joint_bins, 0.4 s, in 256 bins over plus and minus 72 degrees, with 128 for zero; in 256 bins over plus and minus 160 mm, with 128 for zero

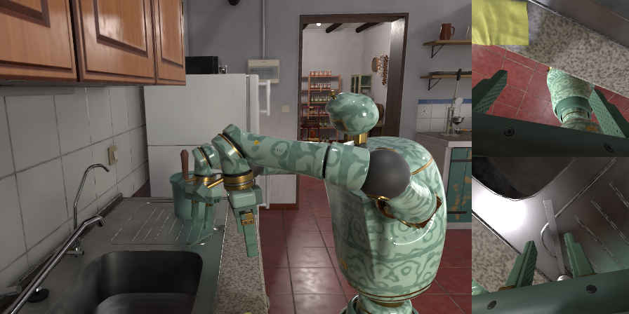R joints 103 8 -70 65 121 -122 48, 627 -29 61, 10 12 -99, 75 -67 0, 38. L joints 140 42 -114 81 164 -126 80, 541 292 151, -12 0 -99, 0 -100 0, 110. Torso joints 209. Camera 665 983 475, -15 -97 -20, -99 15 -2

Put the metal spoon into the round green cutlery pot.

126 109 125 91 122 126 112 88 128 128 128 128 128 128 128 255 128
